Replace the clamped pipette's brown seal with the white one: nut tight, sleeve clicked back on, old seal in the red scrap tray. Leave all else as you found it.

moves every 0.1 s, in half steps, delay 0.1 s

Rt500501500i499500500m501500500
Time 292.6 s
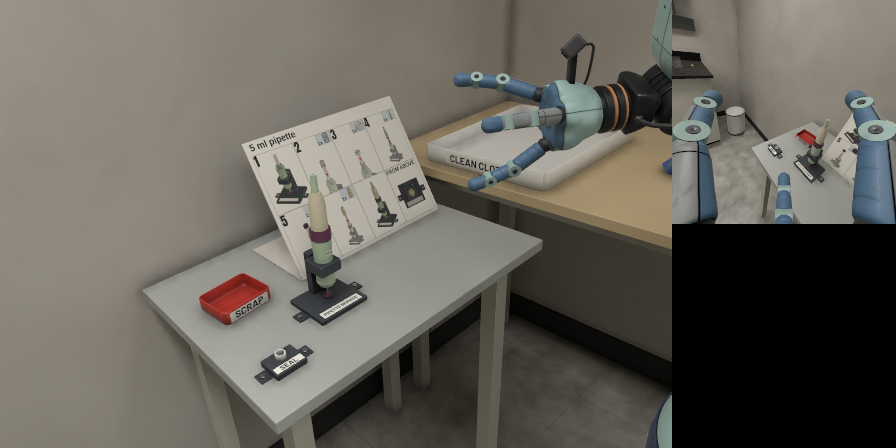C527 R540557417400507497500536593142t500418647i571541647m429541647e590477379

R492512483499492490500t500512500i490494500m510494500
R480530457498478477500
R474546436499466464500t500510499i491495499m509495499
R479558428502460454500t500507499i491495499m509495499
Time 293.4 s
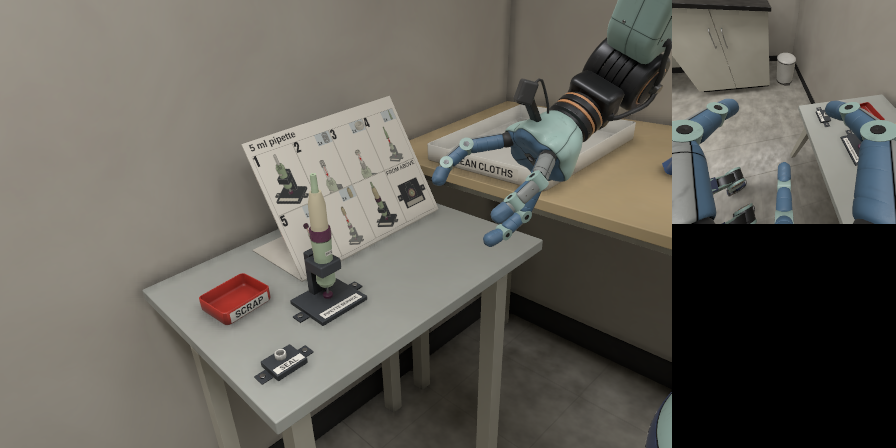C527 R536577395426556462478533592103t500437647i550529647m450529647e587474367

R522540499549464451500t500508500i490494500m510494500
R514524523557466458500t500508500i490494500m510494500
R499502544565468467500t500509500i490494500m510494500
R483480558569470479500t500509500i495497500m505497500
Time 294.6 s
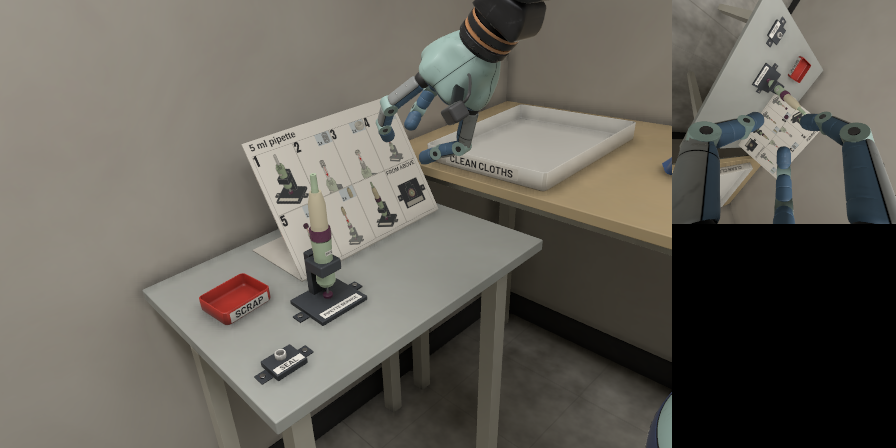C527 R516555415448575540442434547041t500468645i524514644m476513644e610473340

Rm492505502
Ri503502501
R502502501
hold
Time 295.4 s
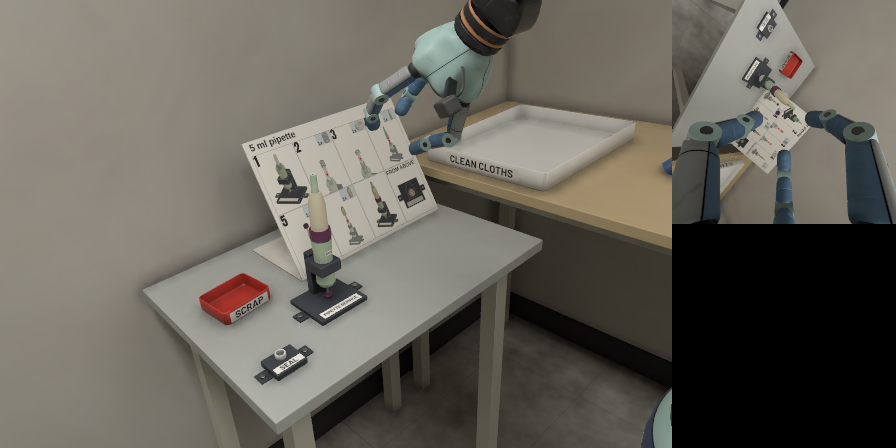C527 R514553417446573543443431545056t500464647i531518647m469518646e610473341

B549502472
B551502471
B544502475
B531501482
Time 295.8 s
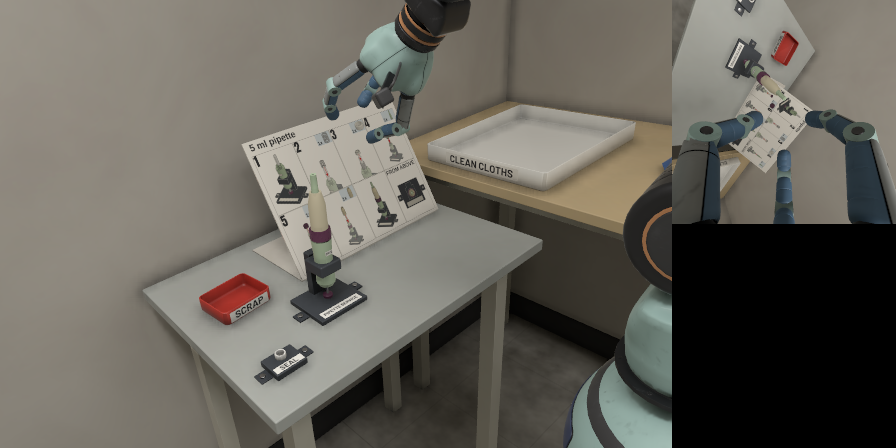C527 R500553436450573547447432550056t500464647i531518647m469518646e592473350

B514500492
hold
hold
hold
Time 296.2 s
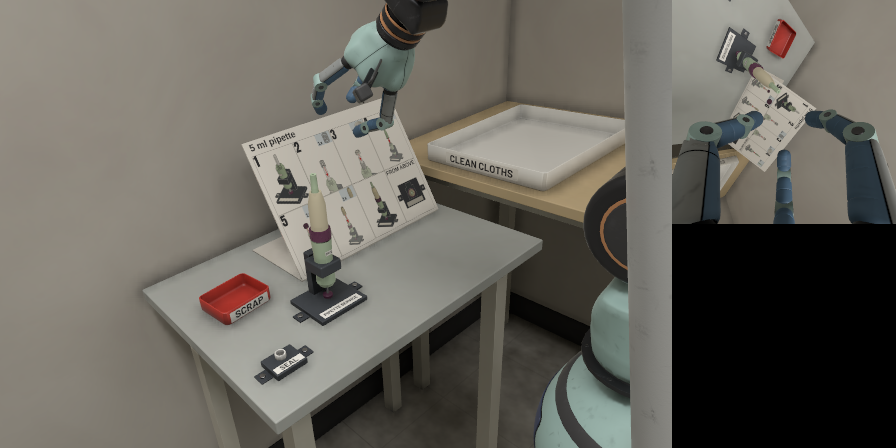C527 R498553441451573548448432551056t500464647i531518647m469518646e584473355

hold
hold
hold
hold
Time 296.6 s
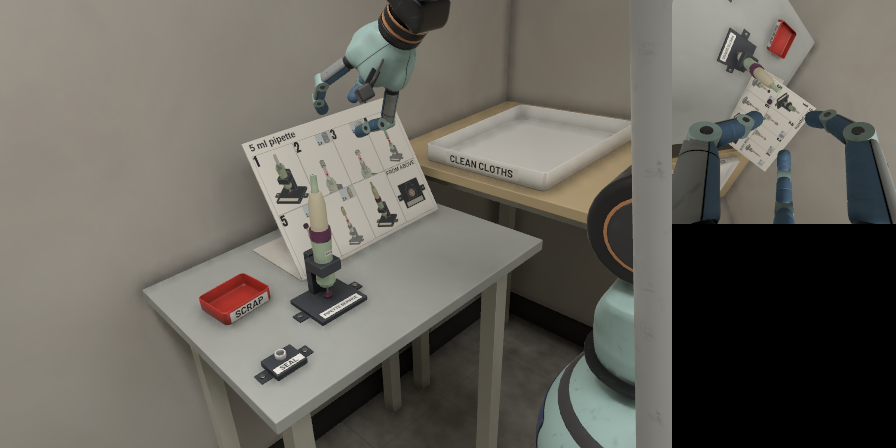C527 R498553441451573548448432551056t500464647i531518647m469518646e585473354

R500502500
R500512500e500512500
R500528500e500526500
R501540498e500538500
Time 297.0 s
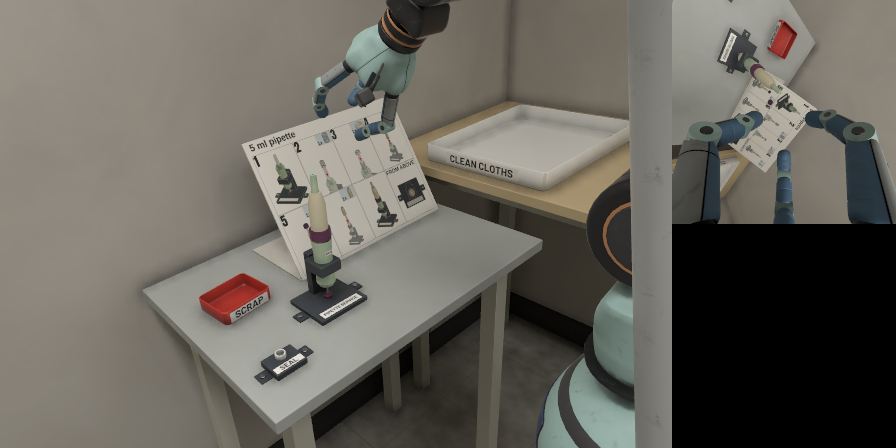C527 R498555441452573548448432551056t500464647i531518647m469518646e585473354

R501546498e499542502
R500550500e496542502
R499546502e496538502
R499542502e499538502
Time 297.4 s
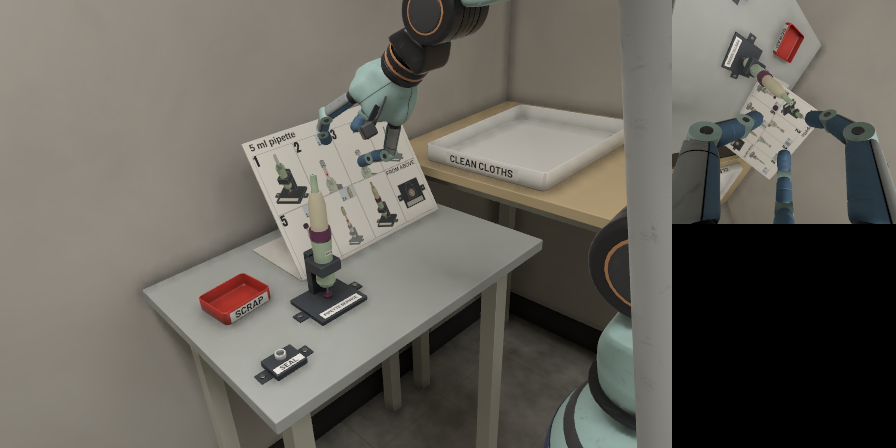C527 R498566441451573548448432551056t500464647i531518647m469518646e584482355

R500538500e500540500
R500538500e500540500
R500540500e499538502
R500542500e497538501
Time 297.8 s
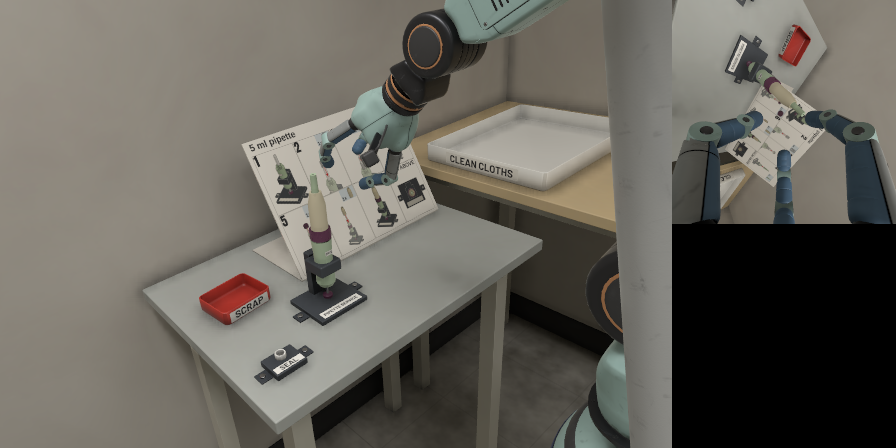C527 R498575441451573548448432551056t500464647i531518647m469518646e584491355

R500540500e497540501
R500534500e501540498
R500524500e504540493
hold
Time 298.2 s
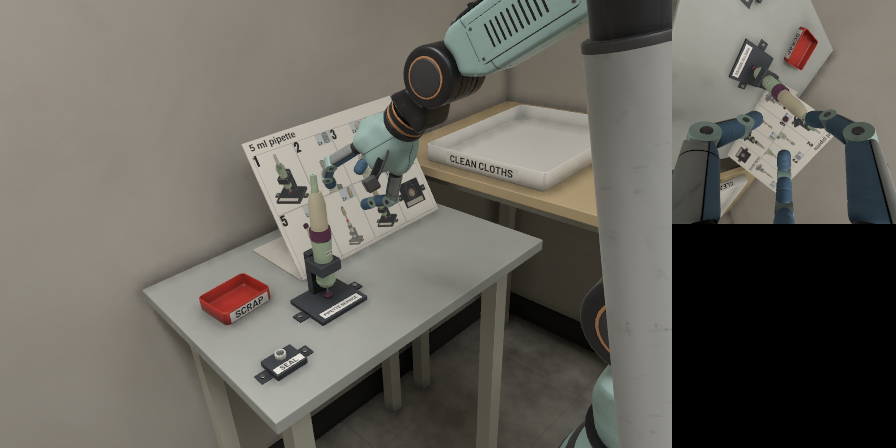C527 R498583441451573548448432551056t500464647i531518647m469518646e583499355

hold
hold
hold
hold
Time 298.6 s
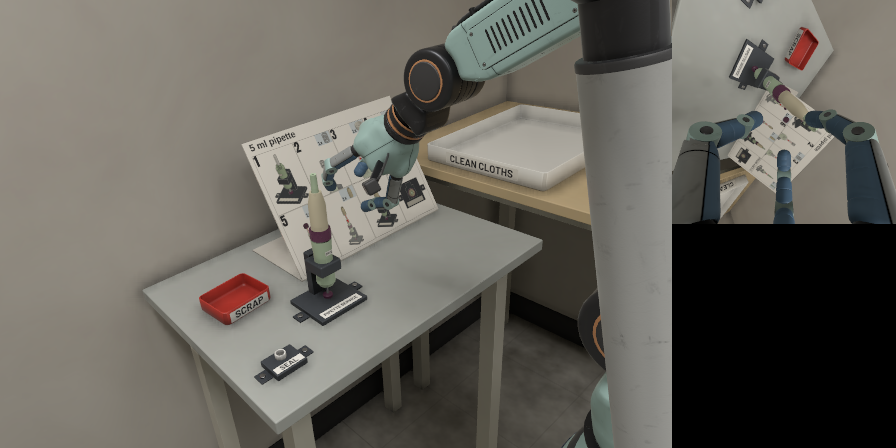C527 R498583441451573548448432551056t500464647i531518647m469518646e584502354

R490508508491500492500
R478516520483500482500
R471524527477500476500
R470526529475500475500
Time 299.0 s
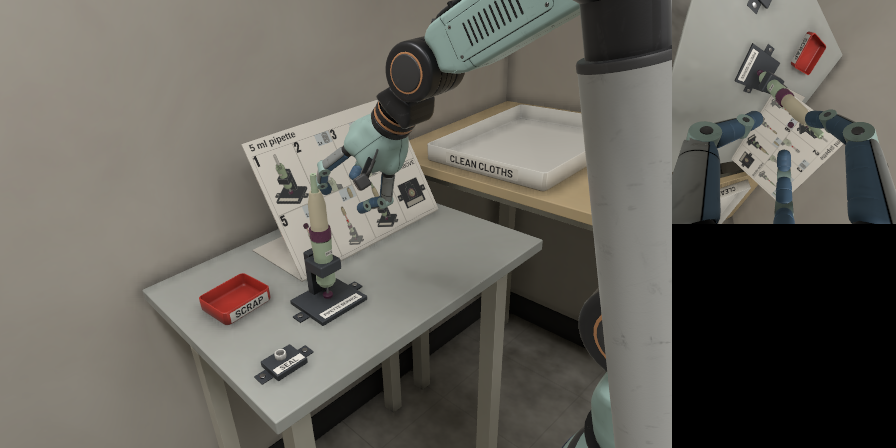C527 R495586443458581541442441557056t500464647i531518647m469518646e579501359

R469526530475500475500
R468524529475500475500
R468524529475500473500
R468526529475498473500
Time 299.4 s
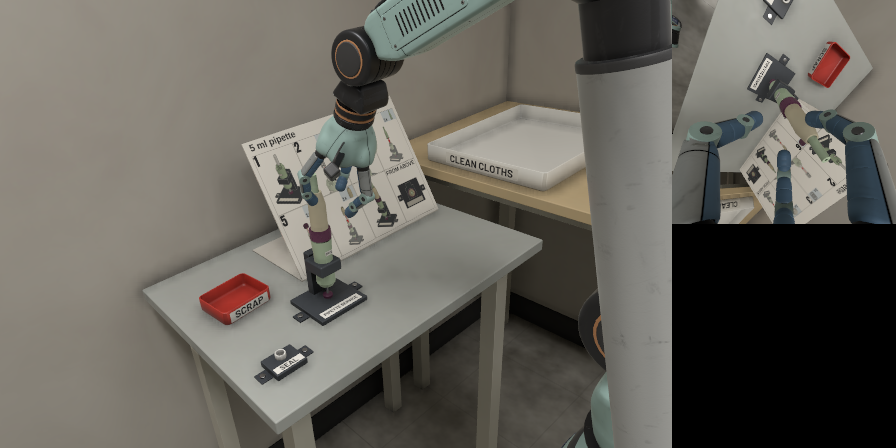C527 R489592449475594524433466566056t500464647i531518647m469518646e564502374

R468526529475498475500
R470526529477500476500
R476524523479500480500
R483520516485500486500
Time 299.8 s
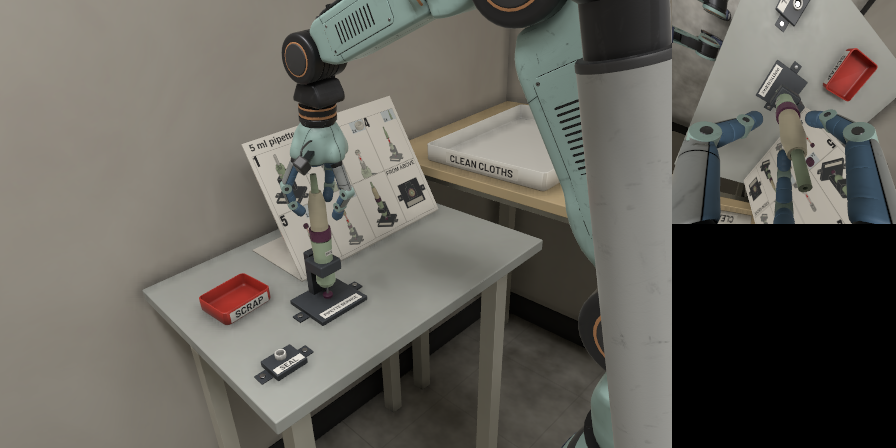C527 R483597455494600506428492569056t500464647i531518647m469518646e547510391

R489512510492500490500
R495504504
hold
R500500500
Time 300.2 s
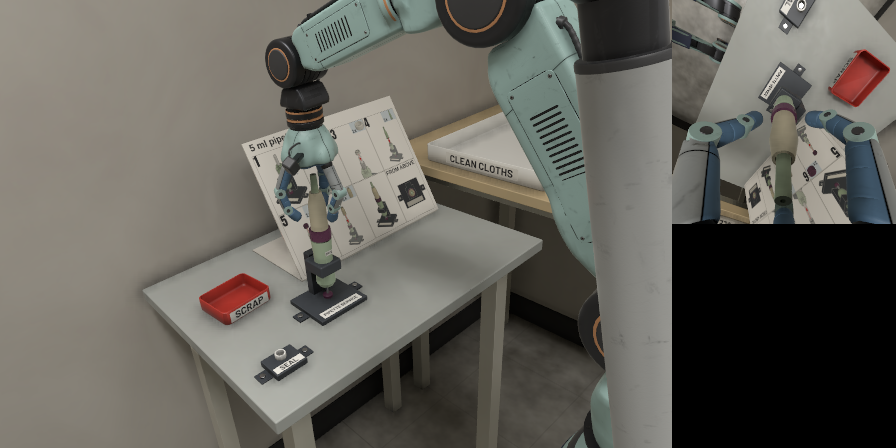C527 R481599457500600500428500569056t500464647i531518647m469518646e540515398

hold
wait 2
Rt500505500i495497500m504498500
hold
Rt500505500i495497500m504498500
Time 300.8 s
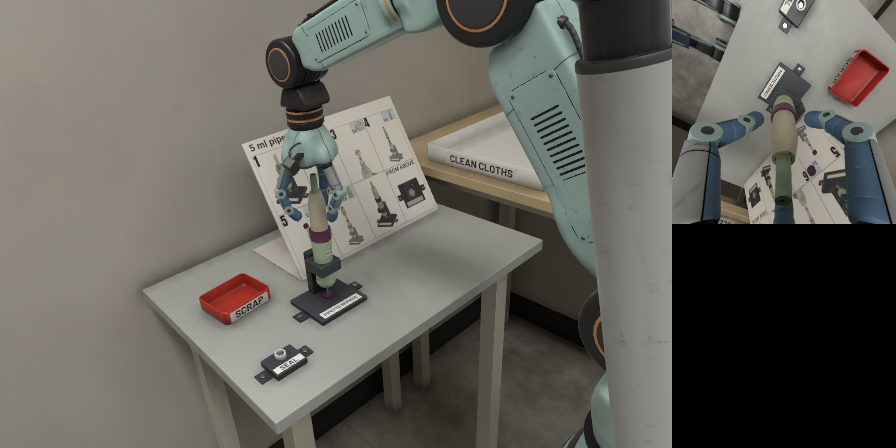C527 R481599457500600500428500569051t500467647i529517647m470517646e541514398

Rt500505500i495497500m504498500
Rt500505500i495497500m504498500
Rt500505500i495497500m504498500
Rt500505500i495497500m504498500
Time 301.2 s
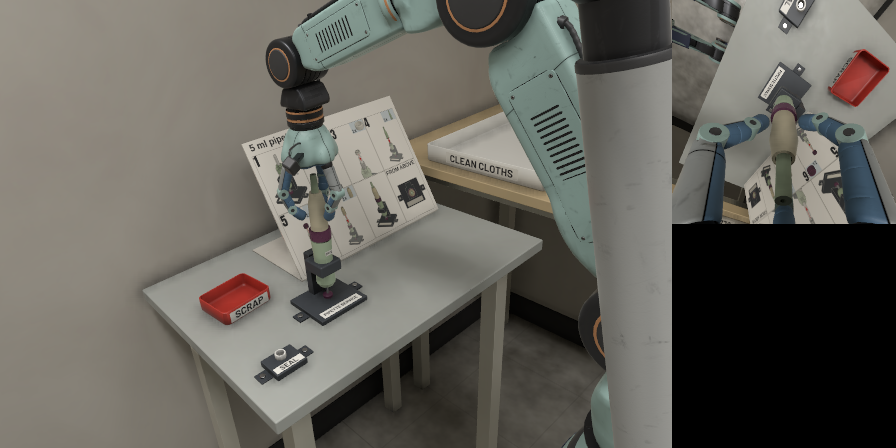C527 R481599457500600500428500569039t500473647i523513647m475515646e541514397

Rt500505500i495497500m504497500
Rt500505500i495497500m504497500
Rt500505500i495497500m504497500
Rt500500499i499499499m504498500
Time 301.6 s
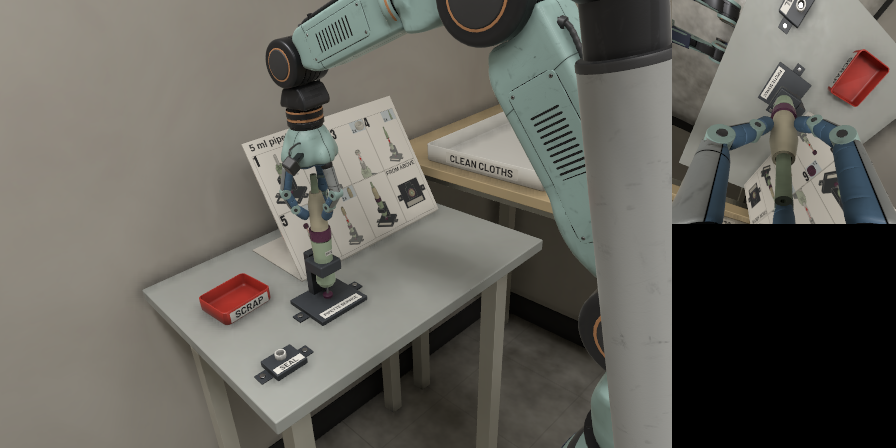C527 R481599457500600500428500569029t500478647i518511647m479512646e541514397

Rt500502499i497498498m501499499
Rt500513494i484490491m514492493
Rt500524488i471483481m526485483
Rt500530482i464479472m533481475
R500492500t500527485i467482476m530482479
R500484500t500528483i465481473m532481476
R499476502
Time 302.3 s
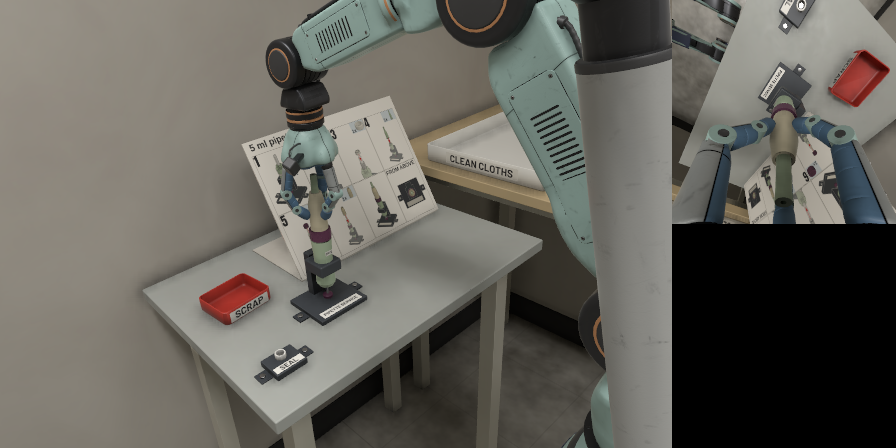C527 R481599457500600500428500569024t500480646i517509646m482511645e541514397

R500478500t500526486i468480476m530483479
R500484500498502499500t500520490i475483483m524487485
R500486500
R500490500
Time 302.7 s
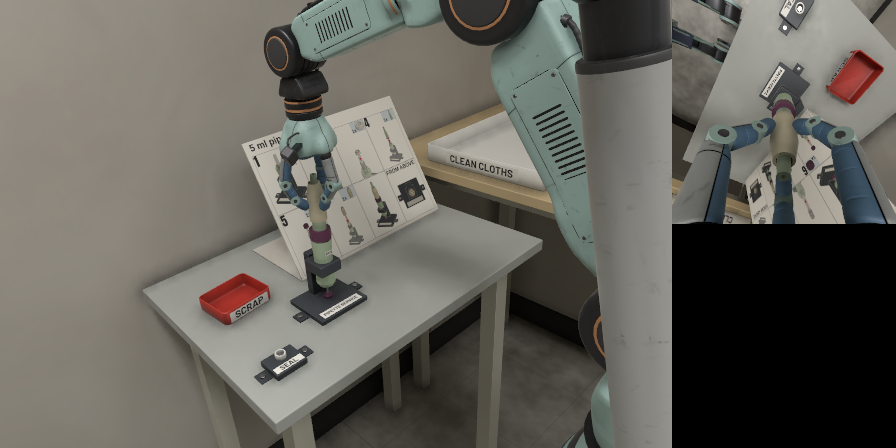C527 R481595457500600500428500570024t500481646i516510646m481510645e541514397

R500494500
hold
hold
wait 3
R500482500t500516493i481486488m520490490
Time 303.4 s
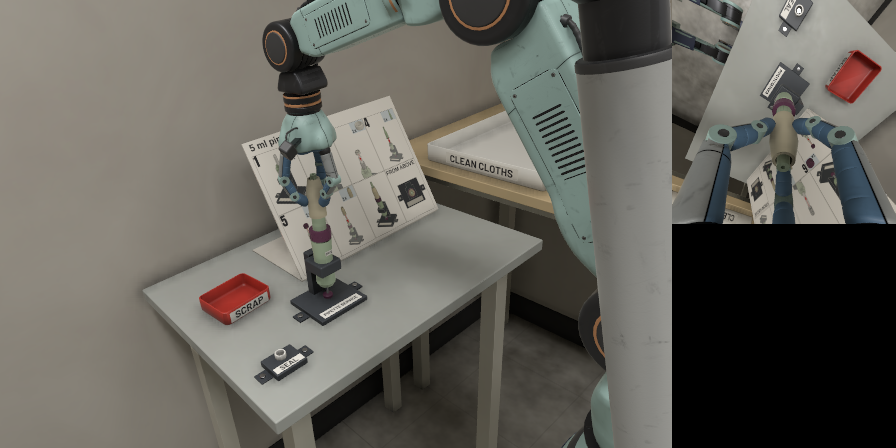C527 R481593457500600500429500570024t500480646i516510646m481510645e541514397

R500462500t500513494i485488491m516493492
R500440500t500510496i488490493m513494494
R502424501t500509497i489492495m511496496
R507422504500506500500t500508497i490492495m509496496
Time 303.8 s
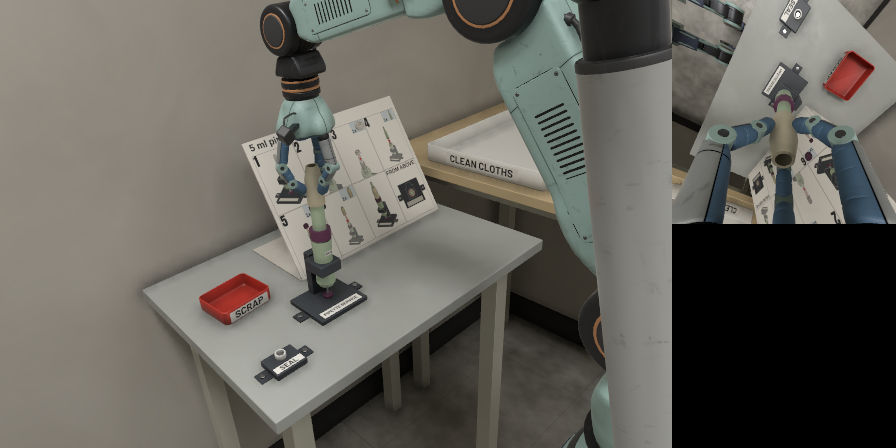C527 R481585457500600500429500570025t500480646i517510646m481511646e542513396

R512430507500512500500t500507497i491493496m507497497
R521458511500522500500t500508497m508496497
R528484515500530500500t500506497i492494496m506497497
R533498516500534500500t500506498m506497498
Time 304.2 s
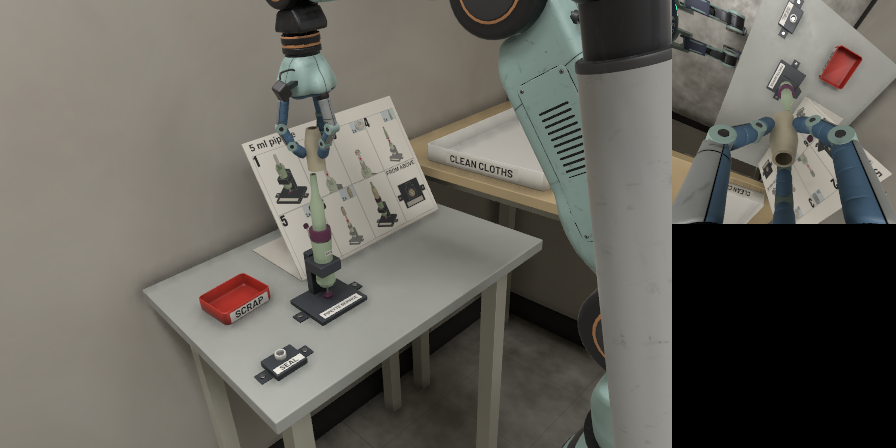C527 R483572458500600500435500576026t500479647i518510647m481511646e544512396

R536510518498538499500i493495497m505497498
R543518522498546499500
R551522527500554500500t500506498
R559524530501560498500
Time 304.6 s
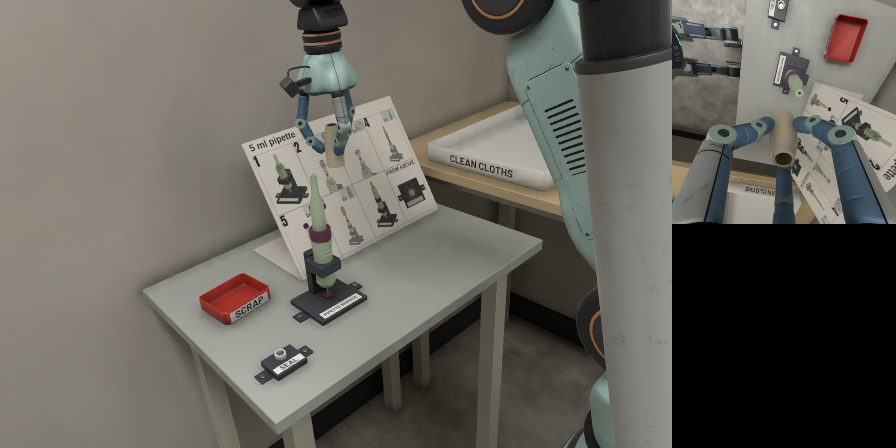C527 R492573462500600499462501592026t500479647i518510647m481511646e547511396

R561526531501562498500
R561528531500564500500
R561528531500564500500
R563530532501564498500t500507497i492494496m507496497
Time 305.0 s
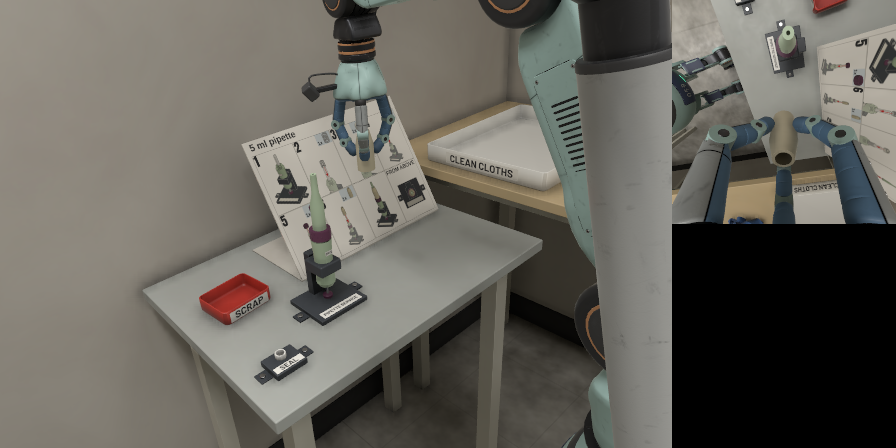C527 R505579469499600499508501600026t500479647i518510647m481511646e550510396

R561538531501564498500t500508497i491494496
R559552530501562498500
R559566530501560498500
R548580525500552500500t500507497
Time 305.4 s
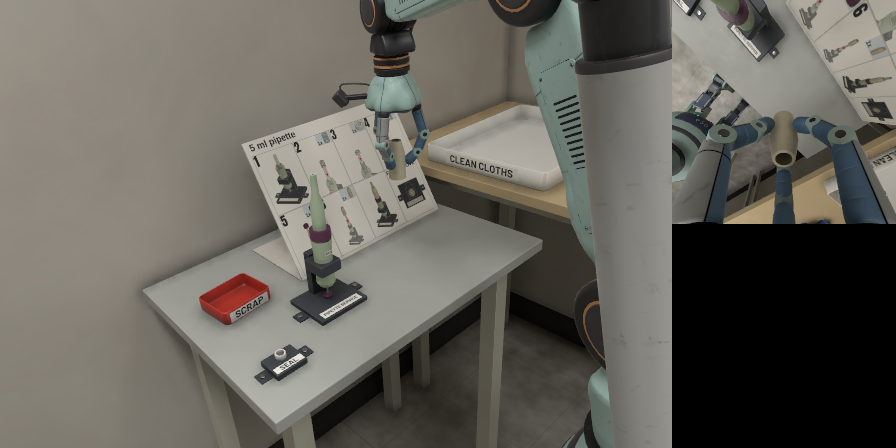C527 R519588476500600499555501584026t500479647i517510647m481511646e553510398

R538594519502542501500
R523604512503526499500
R511606505501512498500
R503606502
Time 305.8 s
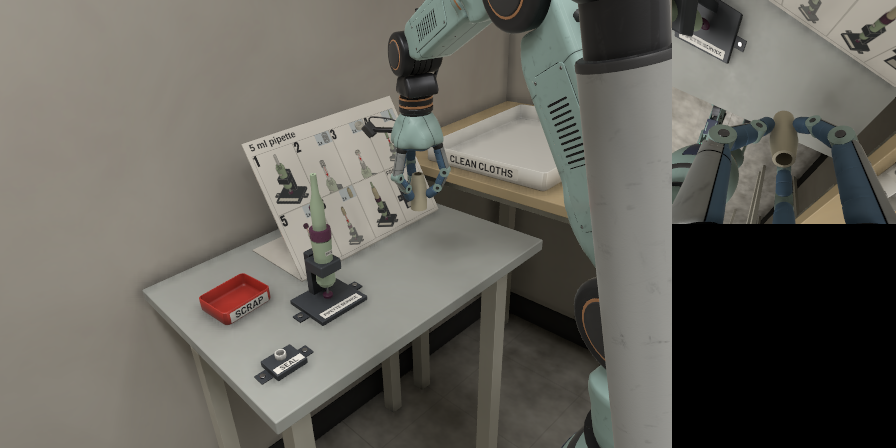C527 R527608481499600500578501562026t500479647i517510647m481511646e552513404

R500600500
R501588498
R501572498
R498552499
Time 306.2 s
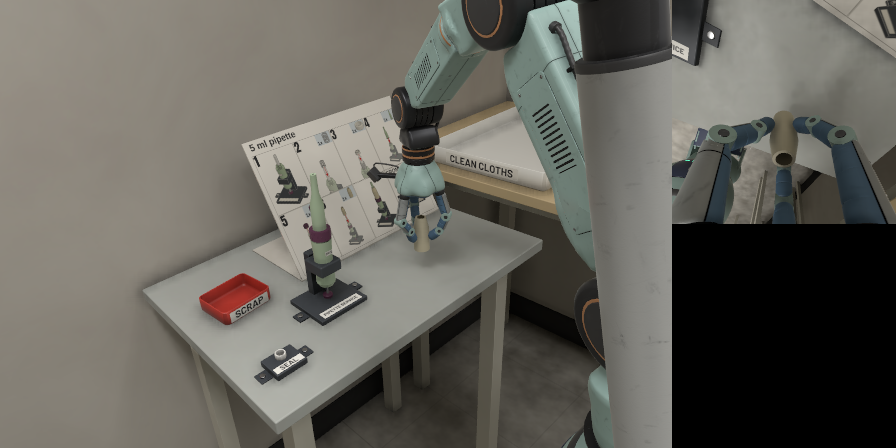C527 R528630481500600499579501561026t500479647i517510647m481511646e549519412

R498532499
R500522500t500505498i494494497m505497498
R500516500
R500510500
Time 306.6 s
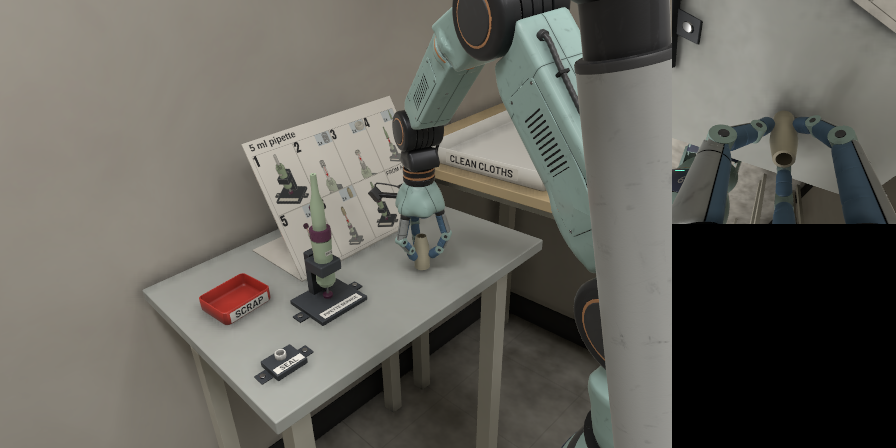C527 R528639481500600500579500561026t500479647i517510647m481511646e548522416

Ri494495497
Rt500506498i493495497m506497498
Rt500507497i492494496
Rt500505498i494495497m505497498
Rt500502499i498498499m502499499
Rt500499500i501501500m499501500
Rt500497500i503502500m497502500
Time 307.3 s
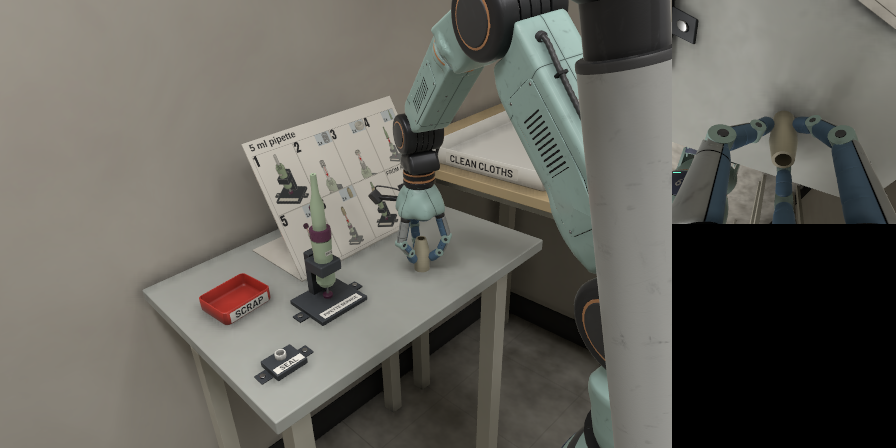C527 R528640481500600500579500561027t500479647i518510647m480511646e547522417

Rt500495500i505502500m496503500
Rt500485499i514508499m487507500
Rt500488500i512507500m491505501
Ri508505500
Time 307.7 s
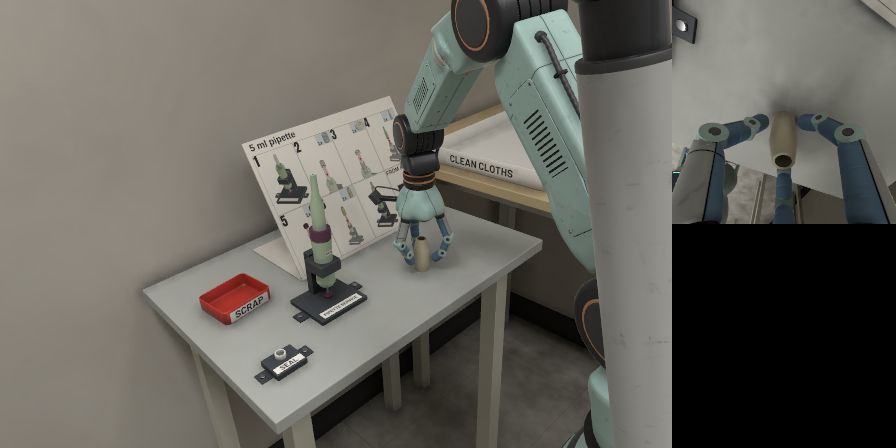C527 R528640481500600500579500561046t500468646i526515647m472516646e547522417

Rm498501500
hold
R500496500
R500480500
R500460500
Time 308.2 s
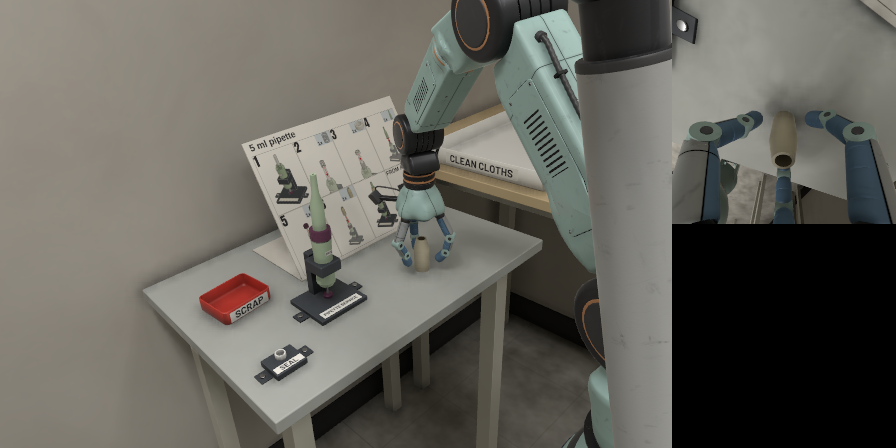C527 R528640481500600500579500561056t500464647i531518647m469518647e547522417

R497434498500502500500
R490416496500506500500
R472418492500518500500
R450430486500530500500
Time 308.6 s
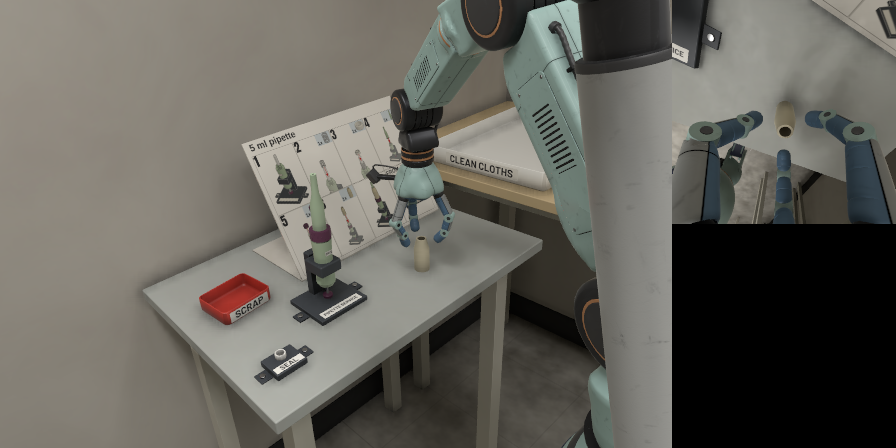C527 R527626480500600500580500560056t500464647i531518647m469518646e550517410

R433440482500538500500
R425450477498544499500
R417450474498548499500
R417450474500550500500
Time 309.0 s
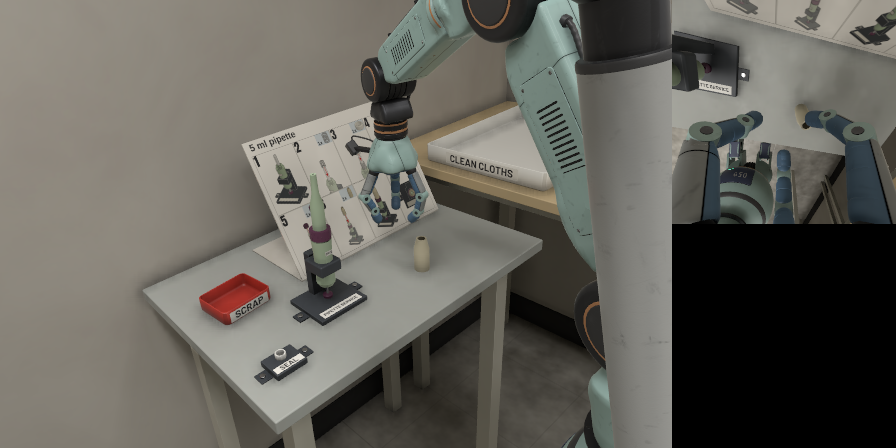C527 R513612476500600500594500535056t500464647i531518647m469518646e548515405

R417450474502550501500
R415452471499548502500
R420464458499536502500
R431480445500522500500
